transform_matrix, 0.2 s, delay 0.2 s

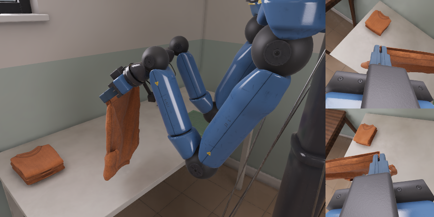R 547 -131 1203, 78 10 -61, 5 -99 -10, 3. L 549 115 1207, 78 -9 -62, -4 -99 9, 4. Base. Camera 180 760 1484, 24 -88 -40, -96 -27 2
right matrix: 0.618 0.052 0.784 0.547 -0.047 -0.993 0.104 -0.131 0.784 -0.101 -0.612 1.203; gripper: 0.003
left matrix: 0.622 -0.042 0.782 0.549 0.047 -0.995 -0.091 0.115 0.782 0.093 -0.617 1.207; gripper: 0.004
base: 0.000 0.000 0.000

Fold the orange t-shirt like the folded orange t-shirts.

right matrix: 0.618 0.050 0.784 0.546 -0.048 -0.994 0.102 -0.131 0.785 -0.100 -0.612 1.204; gripper: 0.000
left matrix: 0.622 -0.043 0.782 0.549 0.046 -0.995 -0.091 0.116 0.782 0.092 -0.617 1.207; gripper: 0.000
base: -0.083 0.061 -0.183
